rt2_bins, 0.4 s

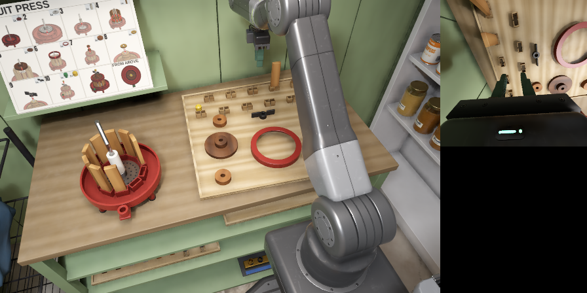R 733 -60 195, -1 0 -100, -98 19 0, 30. Base. Camera -163 300 833, 64 -14 -75, -27 -96 -5

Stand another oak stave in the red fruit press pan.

0 158 65 101 128 128 148 186 128 128 128
